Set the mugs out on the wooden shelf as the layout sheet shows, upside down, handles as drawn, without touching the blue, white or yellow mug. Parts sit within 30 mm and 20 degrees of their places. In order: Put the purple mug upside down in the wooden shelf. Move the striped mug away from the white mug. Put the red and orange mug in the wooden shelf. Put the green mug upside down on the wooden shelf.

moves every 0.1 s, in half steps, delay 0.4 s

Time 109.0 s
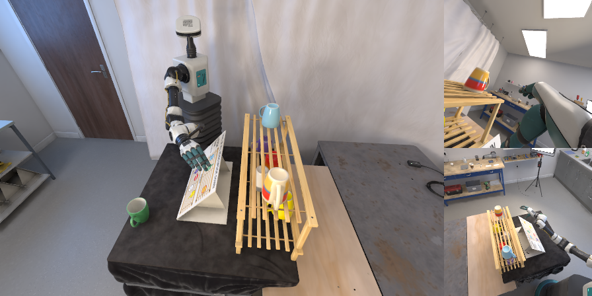C539 R480636387554556437510421439096t515485622i521608623m504609624r487609621l472606601e428656504

R454508506499502484500
R456508508499502486500e452488506
R458508510501502486500e452488508
R462508509503504486500e468496509
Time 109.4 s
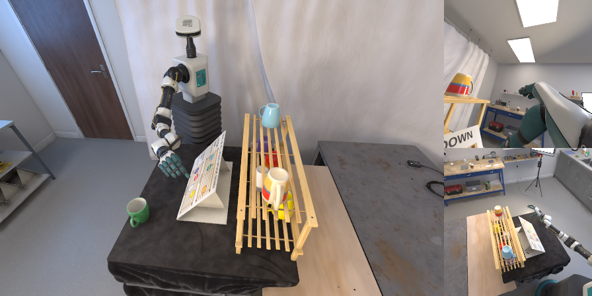C539 R460642386566539435494417444096t515485622i521608623m504609624r487609621l472606601e409658506

R474506509502504490500e492508508
R488500510500502496500e500508506
hold
hold
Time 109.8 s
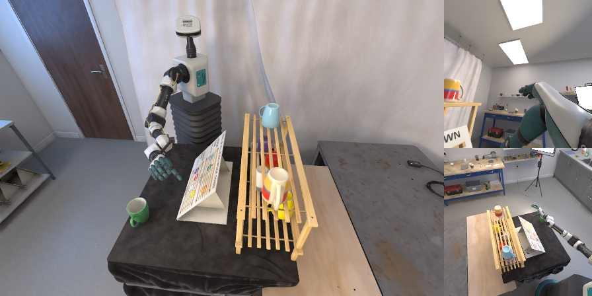C539 R450644386568531434484418445096t515485622i521608623m504609624r487609621l472606601e399657508

hold
hold
hold
hold
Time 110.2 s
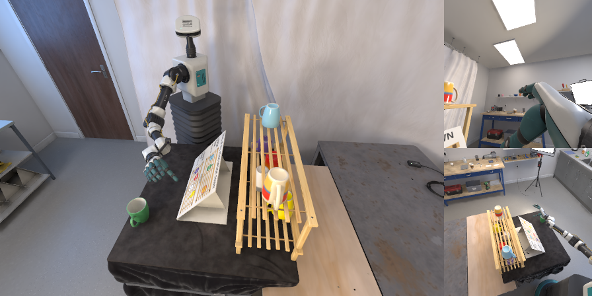C539 R446646386569528433479419445096t515485622i521608623m504609624r487609621l472606601e399658509

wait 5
R483512519498502490500
R463532529499504478500
R447542532501508474500
R437536528503510472500
R429534523507512470500
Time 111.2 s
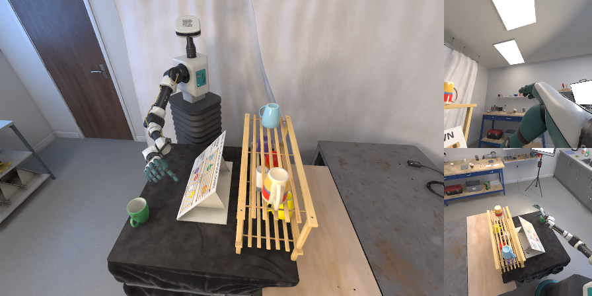C539 R446646386569527433478419445096t515485622i521608623m504609624r487609621l472606601e399658509

R427534519511514470500
R427532515515514471500
R430530509519514473500
R434528505521516475500
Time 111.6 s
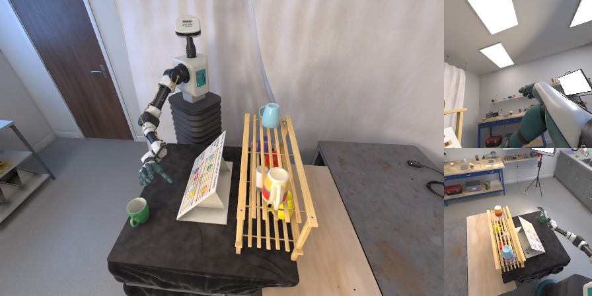C539 R433655390569515429460426446096t515485622i521608623m504609624r487609621l472606601e389659514

R438526504521516475500
R444530506521516477500
R450534510523516477500
R455540516521516475500
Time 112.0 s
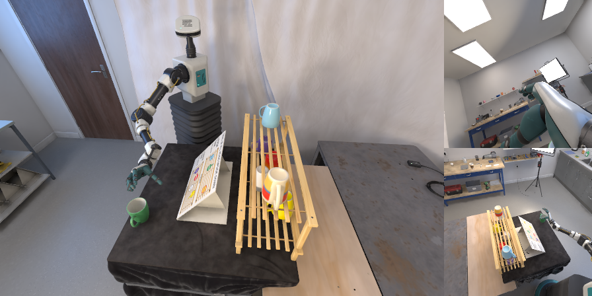C539 R420661392564509424442441444096t515485622i521608623m504609624r487609621l472606601e380654517

R461546521519516475500
R467556527519516475500
R471562533517516473500
R477566537515516473500
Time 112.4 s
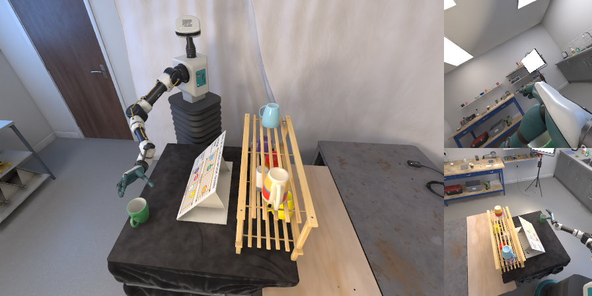C539 R405670393556511418425465444096t515485622i521608623m504609624r487609621l472606601e374648517

R485568531511514474500
R493558522507510480500
R500530512
R502506504502502498500
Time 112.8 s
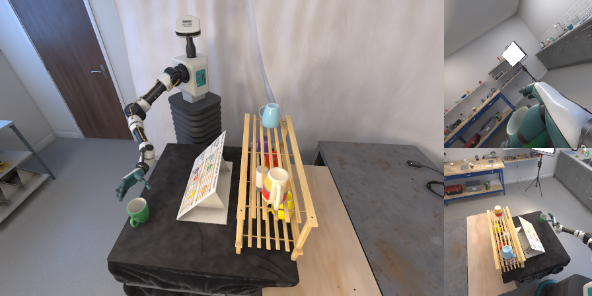C539 R398683399548511413414488451096t515485622i521608623m504609624r487609621l472606601e371647519

R502496502
hold
R500498490
R504504460498500502500
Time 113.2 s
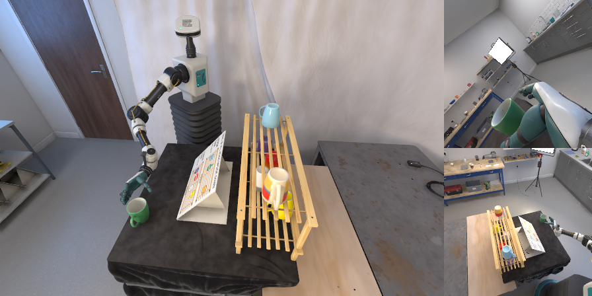C539 R396693402544510411410500456096t515485622i521608623m504609624r487609621l472606601e372653522

R508512438496500502500
R516518439
R522518453
R525516467502500500500
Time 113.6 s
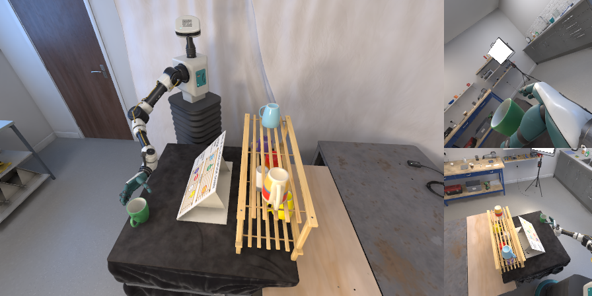C539 R396693400543510410410500456096t515485622i521608623m504609624r487609621l472606601e373653522

R525512481
R518506489502500500500
R510502492
R506500494
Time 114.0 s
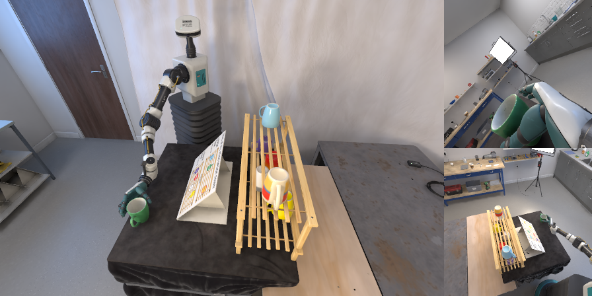C539 R399698388544509410410499456096t515485622i521608623m504609624r487609621l472606601e390662516

R504498498
hold
hold
R502492506
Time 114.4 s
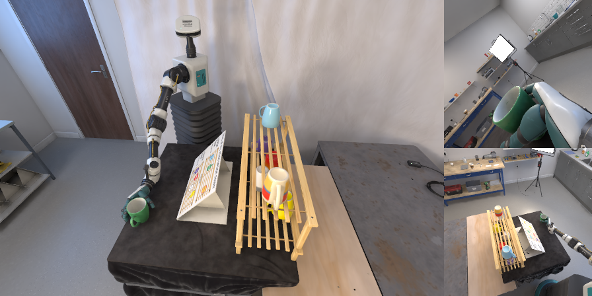C539 R402700385544510411410499456096t515485622i521608623m504609624r487609621l472606601e400663512

hold
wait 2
Rt500502501i500495502m500496501r500496501l500496502
Rt500505502i500493502m500494501r500494501l500495503
Rl500496502
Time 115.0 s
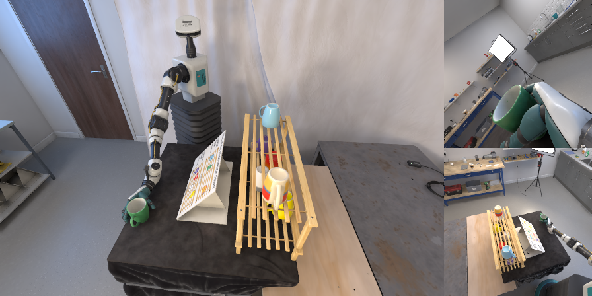C539 R403701384544510411410500456096t515485622i521608623m504609624r487609621l472606601e404662510

Rt500504501i500502499m500494500r500494500l500495502
Rm500495500r500495500l500495502
Rm500495500r500495500l499494502
Rt500507501i500503499m500494500r500494500l499494502
Rm500495500r500494500l499495501
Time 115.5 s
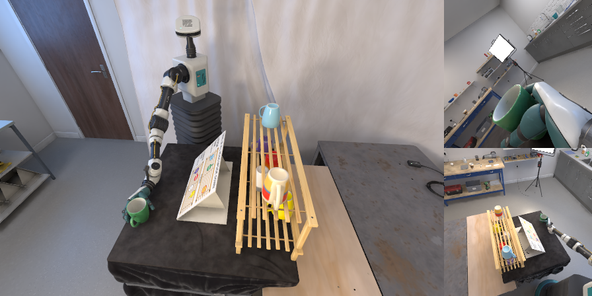C539 R402701384544510411410500456096t515489623i521602625m504604625r487604621l473600605e404662510

Rt500506500m500495500r500494500l499502499
Rt500499500m500495500r500494500
Rm500495500r500494500
Rm500495500r500495500
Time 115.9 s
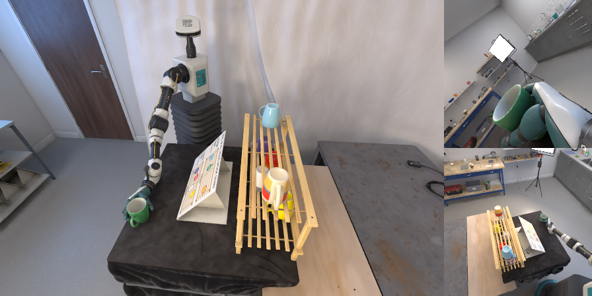C539 R402701384544510411410500456094t515493624i521606624m504597625r487597621l473588610e404662510

Rm500495500r500495500
R502492506t500501500m500495500r500495500
Rt500511502i500495502m500498500r500507500l499507498
Rt501526502i500488504m500495500
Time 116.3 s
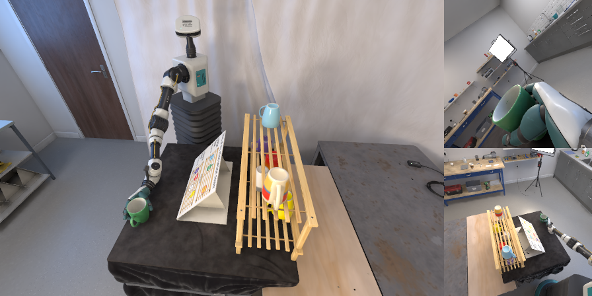C539 R402701384544510411410499456089t515495624i521608623m504590625r488589621l473587610e404662510

Rt501539499i500482504m500491499
R500486508i500484503m500487498r500501500l500503499
R500476510t501532497i499483503m500483497r500495500l500498501
R498464508m501481497
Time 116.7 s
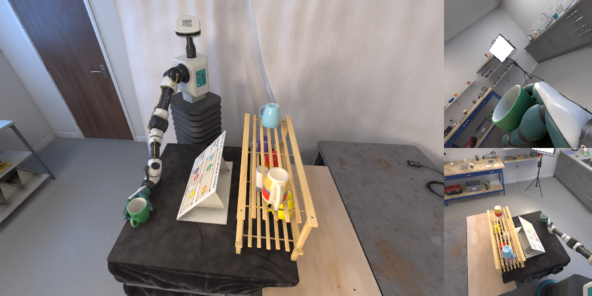C539 R403701384544510411410499456083t515498625i521605624m504588625r487589622l473590609e404662510

R498456506500500500500t503529497r500495500
R500444506t503530497r500499500
R504436506r500501500l500501500
R504450506
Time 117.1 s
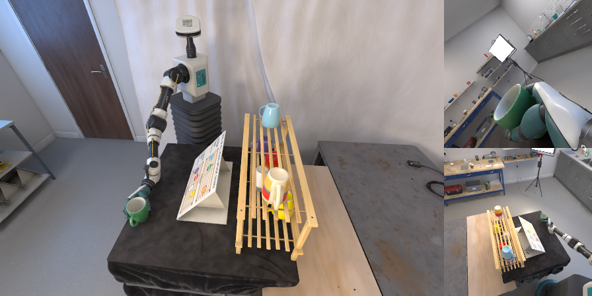C539 R402699384544510411410500456073t514506625i520599626m503589626r487590621l472592608e400662511

hold
R502492504i500487503m500483497r500499500
hold
hold
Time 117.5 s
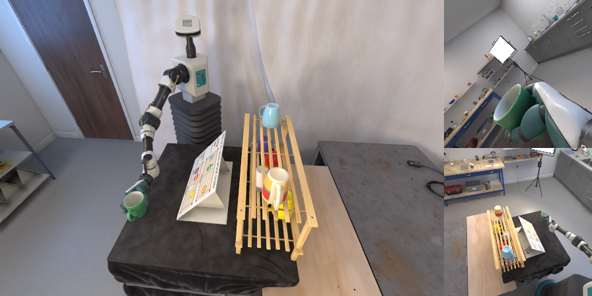C539 R402688385543510410410500456073t514505625i520598626m504588626r487589621l472591609e391659513

R520468503496496512500t504532498m501486497r500501500
R544438500489492524500
R560418500485490531500
R564414504483490533500r500499500
